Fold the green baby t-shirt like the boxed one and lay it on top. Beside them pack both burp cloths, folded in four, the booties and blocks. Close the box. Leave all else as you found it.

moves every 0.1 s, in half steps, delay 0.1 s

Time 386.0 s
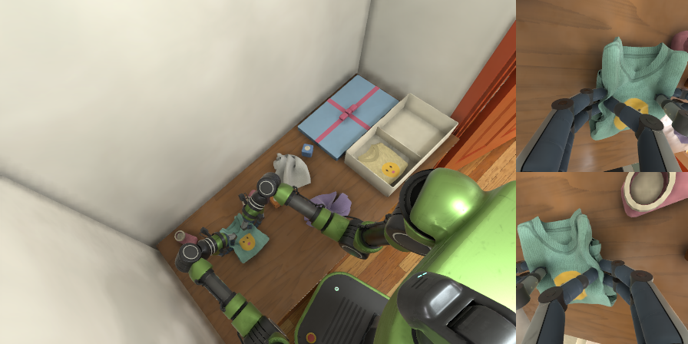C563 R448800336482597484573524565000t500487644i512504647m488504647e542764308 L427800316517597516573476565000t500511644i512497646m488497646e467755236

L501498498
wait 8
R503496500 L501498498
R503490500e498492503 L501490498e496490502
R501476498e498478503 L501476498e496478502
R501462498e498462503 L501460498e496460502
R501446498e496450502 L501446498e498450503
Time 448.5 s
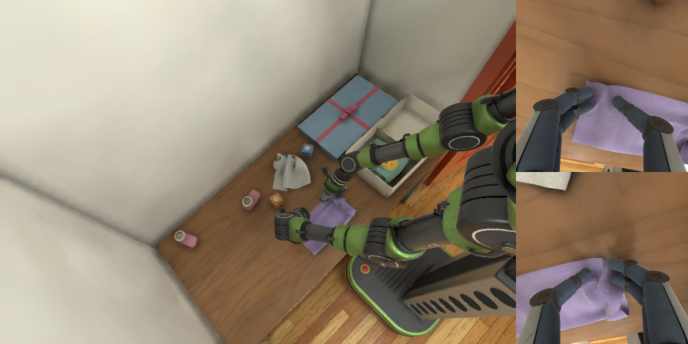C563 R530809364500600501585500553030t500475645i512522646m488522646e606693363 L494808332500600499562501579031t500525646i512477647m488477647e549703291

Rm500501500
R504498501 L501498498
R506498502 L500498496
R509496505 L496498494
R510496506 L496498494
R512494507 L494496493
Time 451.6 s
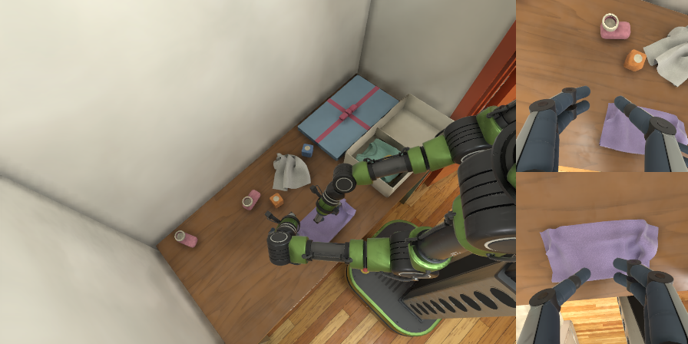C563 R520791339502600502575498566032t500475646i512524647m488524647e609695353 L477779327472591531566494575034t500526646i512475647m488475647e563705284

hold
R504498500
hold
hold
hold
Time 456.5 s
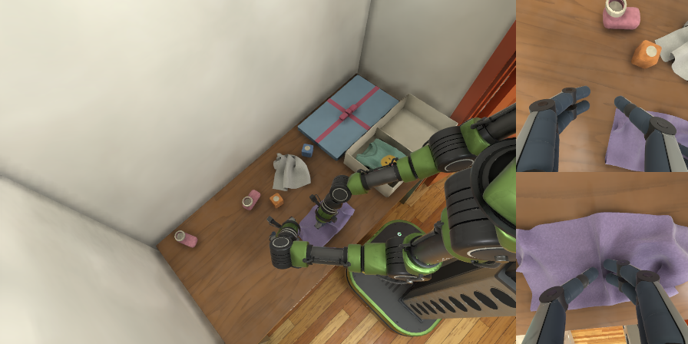C563 R520811339502600503575497566007t500487646i512510647m488511647e603704353 L476792327471591531565495576034t500526646i512475647m488475647e563719284

Rt500501500i500494500m500494500
Ri500494500m500494500
Ri500494499m500493499
Rt500506498i500495498m500495498
R506506500t500516493i500488494m500490494
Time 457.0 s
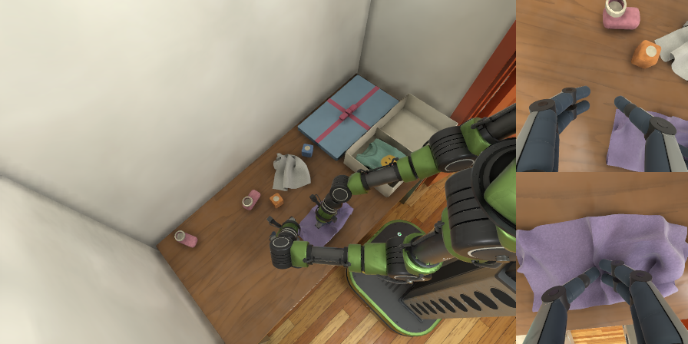C563 R520811339503600503575496566000t500488646i512504648m488505648e603704353 L476792327471591531565495576034t500526646i512475647m488475647e563719284

R506504500t500523488i500483490m500484491
Rt500525487i500481490m500482490
Ri500482490m500484491
R506504500
hold
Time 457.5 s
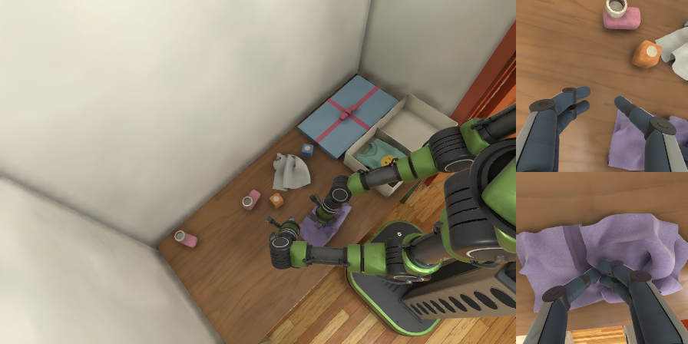C563 R520811339503600503575496566000t500490645i512503647m488502646e603705353 L476792327471591531565495576034t500526646i512475647m488475647e563719284

R506506500t500523488
hold
hold
hold
hold
hold
R506504500
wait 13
R506498500e494488500 L503490499e497492501
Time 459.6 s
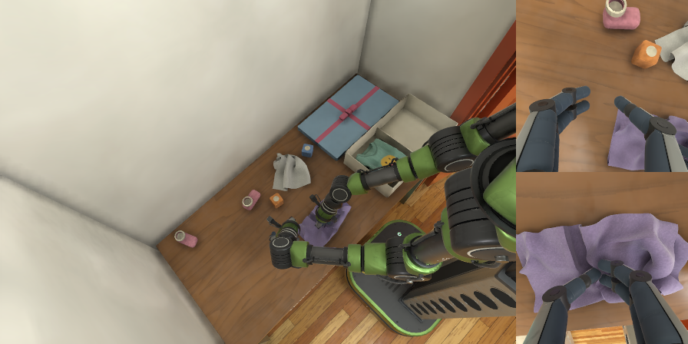C563 R520811339503600503575496566000t500490645i512503647m488502646e602704353 L476792327471591531565495576034t500526646i512475647m488475647e563719284

R506482500e494472500 L503476499e497476501
R506462500e496458500 L502456501e497460501
R504442501e504452501 L502444501e498450499
R504438500e506450500 L504438500e498446499
R504442500e498446499 L504444500e497446501
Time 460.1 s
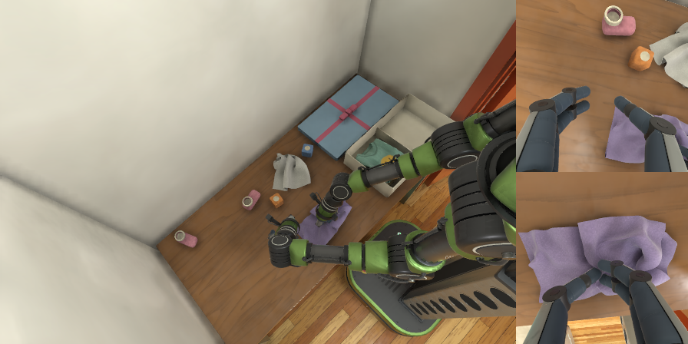C563 R521805340503600503575496566000t500490645i512503647m488502646e603699353 L476785327471591531565495576034t500526646i512475647m488475647e563713284

R503458499e487444499 L503458499e496452500
R503476499e485462499
Re490482498
hold
R502498501
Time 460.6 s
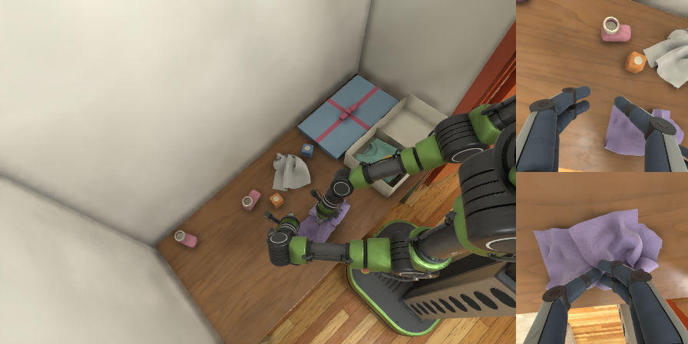C563 R521798339503600503575496566000t500490645i512503647m488502646e602690353 L476779326471591531565495576034t500526646i512475647m488475647e563705284

hold
L504496500
hold
hold
R503504499e498506499 L502504501e497508501
R503520499e498522499 L502520501e497522501
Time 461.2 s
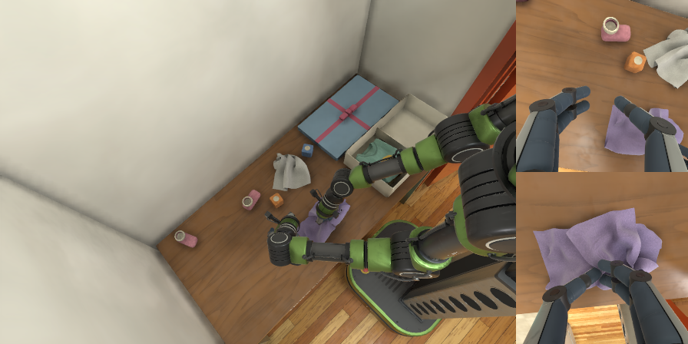C563 R521798339503600503575496566000t500490645i512503647m488502646e602690353 L476778326471591531565495576034t500526646i512475647m488475647e563705284

R503538499e498538499 L502538501e497538501
R502550501e494546500 L503550499e497550501
R502550501e497552501 L503550499e497554501
R502542501e502548501 L503542499e498548499
Re504532501 Le500530500
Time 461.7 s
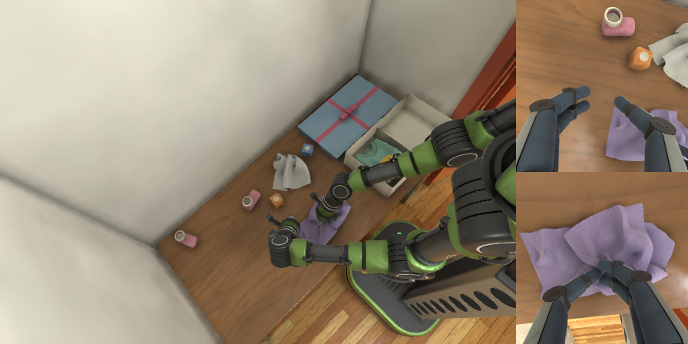C563 R521807339503600503575496566000t500490645i512503647m488502646e602700353 L476787326471591531565495576034t500526646i512475647m488475647e563714284

hold
R504500500
hold
L502500501
hold
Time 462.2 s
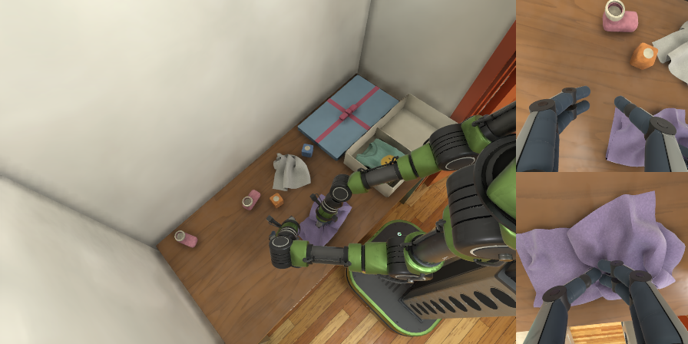C563 R521809339503600503575496567000t500490645i512503647m488502646e602702353 L476789326471591531565495576034t500526646i512475647m488475647e563716284

hold
Rt500520489i500485491m500487492
Rt500508495i500498496m500499497
Rt500492500i500514500m500515501
Rt500484501i500518500m500520501
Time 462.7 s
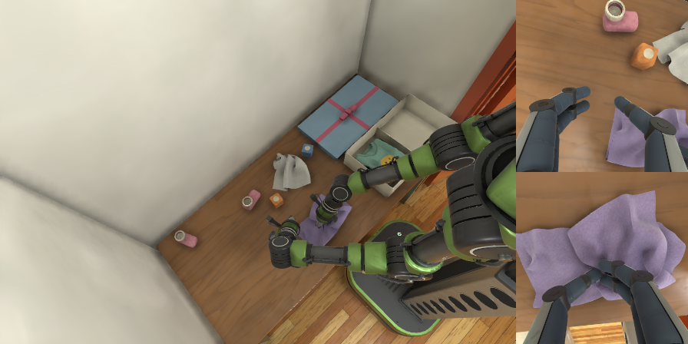C563 R521809339503600503575496567000t500491644i512504645m488504645e602702353 L476790327471591531565495576034t500526646i512475647m488475647e563716284

Rt500483502i500520501m500521502
Rt500490501i500512501m500511501
Rt500497500
Ri500501500
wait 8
R502482501 L495482492496500505500
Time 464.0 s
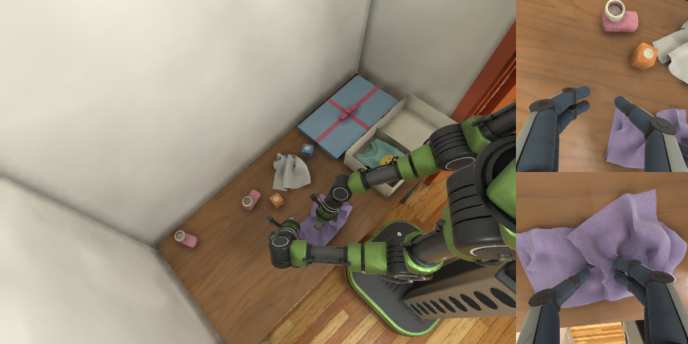C563 R521809339503600503575496566032t500475645i512524646m488524647e602702353 L476790327471591531565495576034t500526646i512475647m488475647e563716284

R500462500 L485464484489500511500
R498438499 L470444472482502519500
R497422497 L461432462477502526500
R487414484 L452428452477500527500
R472414472 L450430445477500526500
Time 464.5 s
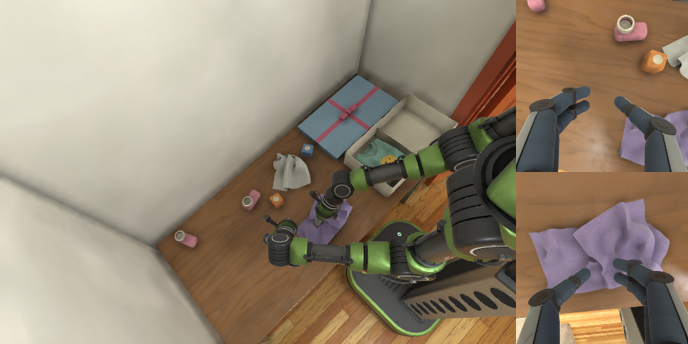C563 R520799339503600503575496567032t500475645i512524646m488524647e609706353 L470780321461589522566510575034t500526646i512475647m488475647e565716284

R454420457 L449436444478500524500
R444428451 L452440447478500524500
R442442446 L457448456479500522500
R445454449 L467456464481500521500
R453468454 L475466476485500516500
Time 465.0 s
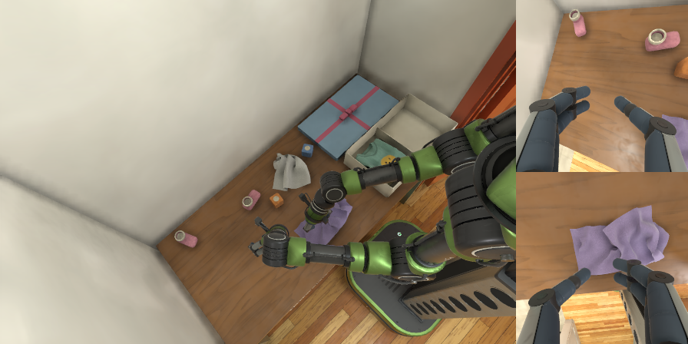C563 R510784330503600503575496567032t500475645i512524646m488524647e605703350 L459768310446584509562533571034t500526646i512475647m488475647e565716284

R464478465500500500500 L485476484489498513500
R480488480 L493484491
R491492490
hold
hold
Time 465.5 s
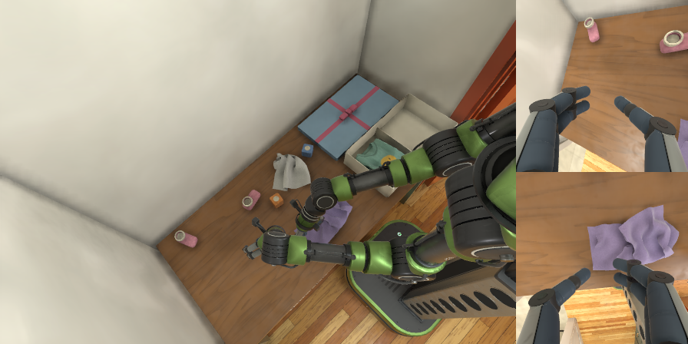C563 R503780324503600503575495566032t500475645i512524646m488524647e596697347 L456764307440580503559541569034t500526646i512475647m488475647e565716284

hold
R504500500
R504508500e498508499 L502508501e498510499
R504522500e498522499 L502522501e498524499
R502540501e496536500 L502540501e498540499
R502554501e494544500 L503554499e498550499
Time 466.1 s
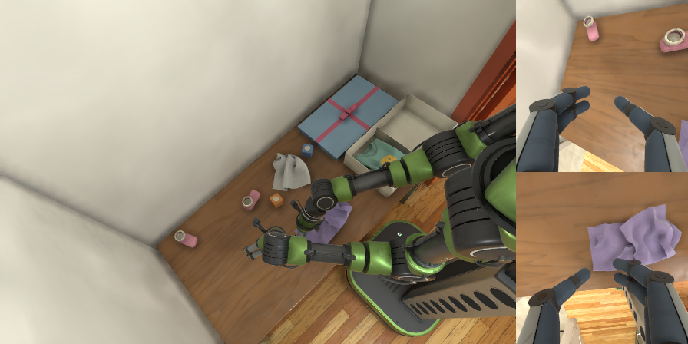C563 R503783324503600503575495566032t500475645i512524646m488524647e596698347 L456766307440580503559541569034t500526646i512475647m488475647e565717284

R502560501e492546499 L503560499e500554500
R503558499e494548500 L503558499e500552500
R503552499e496550499 L504552500e500552500
R504550500e498550499 L504548500e498552499
R504548501e498550499 L504548501e498552499
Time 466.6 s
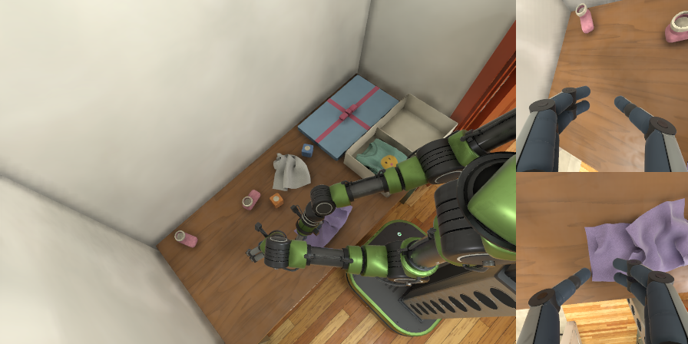C563 R503795324503600503575495566032t500475645i512524646m488524647e595708346 L456779307440580503559541569034t500526646i512475647m488475647e565728284

R504550501e498550499 L502548501e497552501
R502542501e500552500 L502542501e497552501
R503528499e504548501 L503528499e497544501
R503512499 L503512499
hold
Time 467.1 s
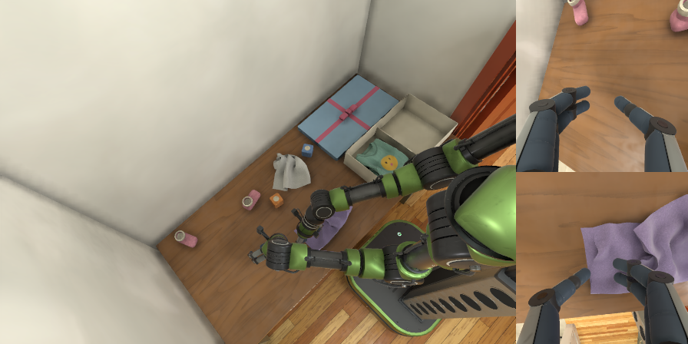C563 R503804324503600503575496566032t500475645i512524646m488524647e596720347 L456788307440580503559541569034t500526646i512475647m488475647e565739284

hold
hold
hold
R500508500
R499516502
R499524502
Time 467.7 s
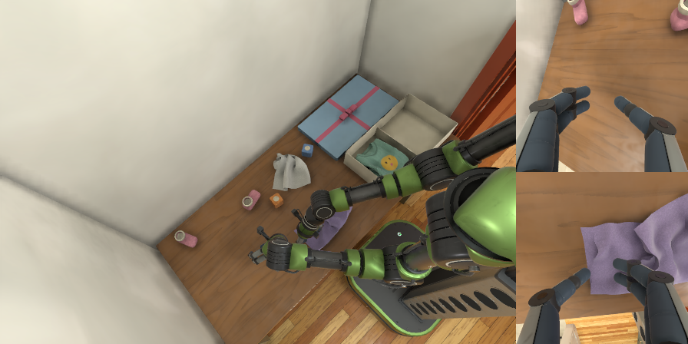C563 R503805324503600503575496566032t500475645i512524646m488524647e596721347 L456788307440580503559541569034t500526646i512475647m488475647e565740284

R501524503
R501518503
hold
hold
hold
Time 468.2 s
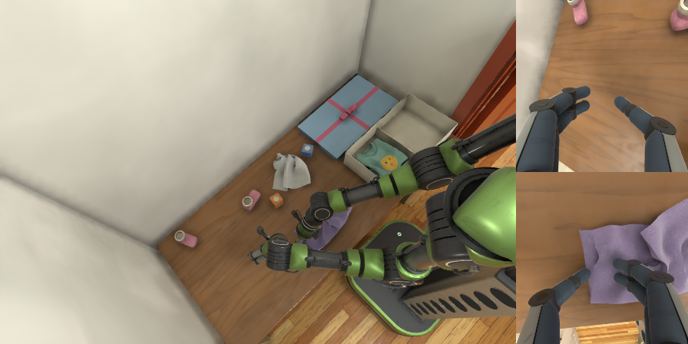C563 R502809325503600503575495566032t500475645i512524646m488524647e593718346 L456788307440580503559541569034t500526646i512475647m488475647e565740284

R503498499
hold
R503500499
R503502499
R504506500
R503506499
R502506501
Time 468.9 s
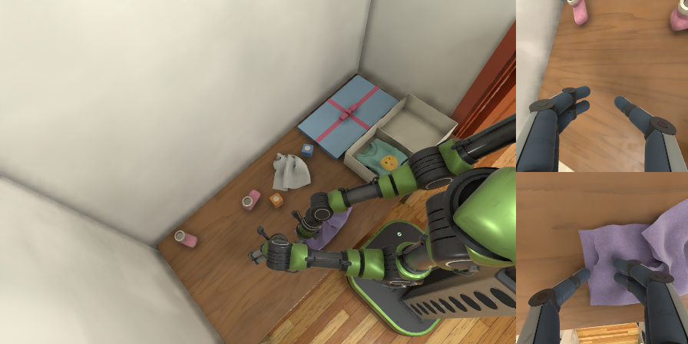C563 R503810324503600503575495566032t500475645i512524646m488524647e592718346 L456788307440580503559541569034t500526646i512475647m488475647e565740284

R502506501
R504508501
R504508501
Rt500499501
hold
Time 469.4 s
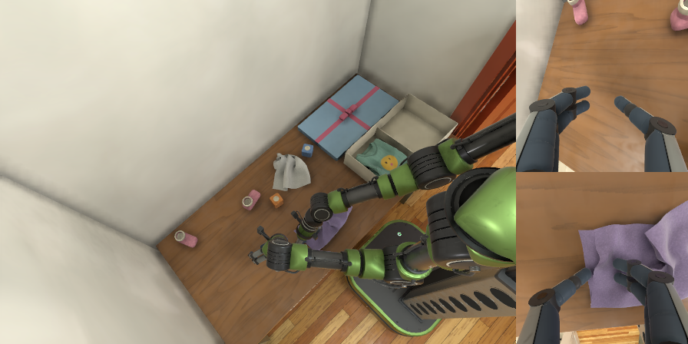C563 R502811324503600503574496567030t500476645i512524646m488524647e591717346 L456788307440580503559541569034t500526646i512475647m488475647e565740284

Rt500498501
Rt500497501
hold
Rt500496502
hold
R507506503497502501500
R509506504496502505500t500495502
R509506504496500505500
R507506503 L502498501
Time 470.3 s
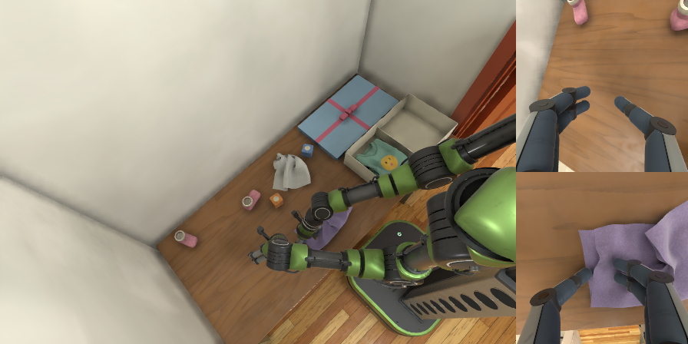C563 R502811324501600501575499566031t500476645i512524646m488524647e592718347 L456788307440580503559541569034t500526646i512475647m488475647e565740284

hold
Rt500496501i500501501
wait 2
R506506502t500505500i500496501m500496501
R509506505t500506499i500496500m500496500
R512506507t500507499i500495500m500495500
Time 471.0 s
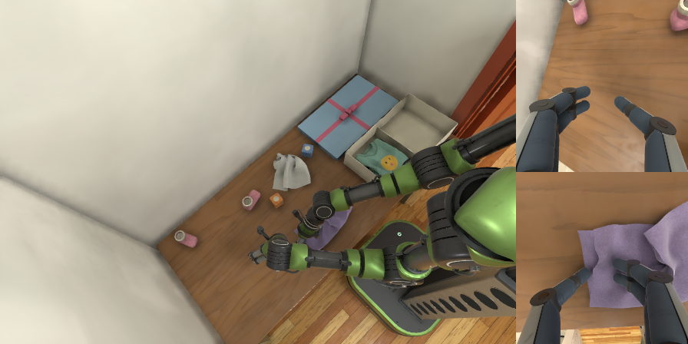C563 R503811325500600500575500567030t500475646i512523647m488523647e594719347 L456788307440580503559541569034t500526646i512475647m488475647e565740284

R514506508t500506500i500495500m500495500
R514506508t500505500i500496500m500496500
R515506510t500505500i500496500m500496500
Rt500506499i500496500m500496500
R512506507t500505500i500496501m500496501
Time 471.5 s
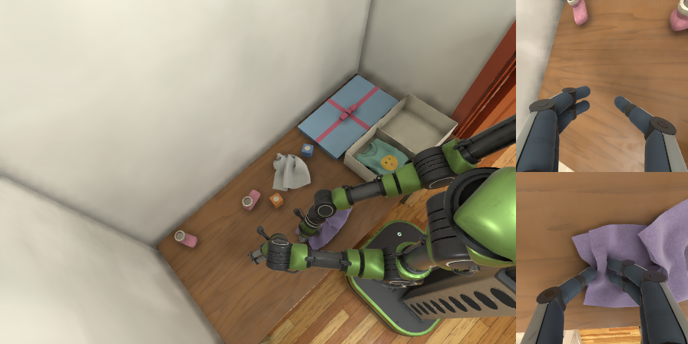C563 R504811326500600500575500567015t500483646i512515646m488516646e596721348 L456788307440580503559541569034t500526646i512475647m488475647e565740284

R509508504t500505500i500496501m500496501
Rt500504500i500496500m500496500
Rt500505500i500496500m500496500
Rt500505500i500496500m500496500
Rt500505500i500496501m500496501
